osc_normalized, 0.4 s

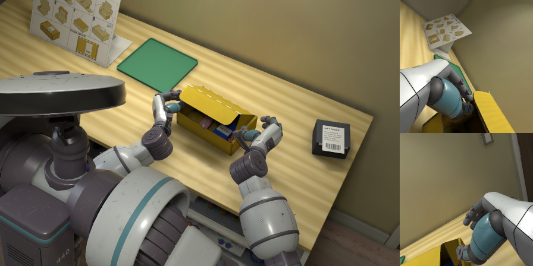R 665 -181 1003, 58 62 -53, 77 -63 11, 50, tips 21 23 152, 30 93 154, 5 93 155. L 702 118 944, 94 -27 -21, -28 -96 0, 0, tips 22 -43 154, 30 -60 151, 6 -61 152. Base. Camera -307 -491 2206, 55 29 -78, 50 -87 3

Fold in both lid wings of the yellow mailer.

[0.031, 0.053, 0.283, -0.384, 0.138, 0.207, 0.16, 0.000, 0.000, 0.000, 0.000, 0.000, 0.000, 0.000, 0.000, 0.000, 0.000, 0.000, 0.000, 0.000, 0.000, 0.000, 1.00, 0.000, 0.000, 0.000, 0.000, 0.000, 0.000, 0.000, 0.000, 0.000, 0.000, 0.000, 0.000]
